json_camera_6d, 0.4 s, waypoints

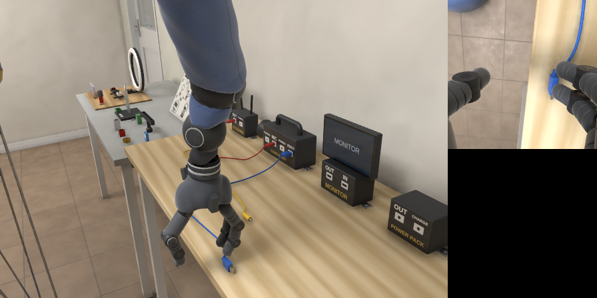R -43 204 800, -3 90 44, 89 -17 43, 76, tips 0 -50 177, 15 49 178, -15 49 178. Base. Camera 558, -5 -92 -40
{"arm": {"position": [-0.043, 0.204, 0.800], "rotation": [-0.460, -0.402, 0.791, 0.887, -0.174, 0.428], "gripper": 0.076, "thumb": [0.000, -0.050, 0.177], "index": [0.015, 0.049, 0.178], "middle": [-0.015, 0.049, 0.178]}, "base": [0.000, 0.000, 0.000]}

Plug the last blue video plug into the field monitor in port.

{"arm": {"position": [-0.065, 0.222, 0.796], "rotation": [-0.458, -0.447, 0.768, 0.885, -0.153, 0.439], "gripper": 0.076, "thumb": [0.000, -0.050, 0.177], "index": [0.015, 0.049, 0.178], "middle": [-0.015, 0.049, 0.178]}, "base": [0.000, 0.000, 0.000]}
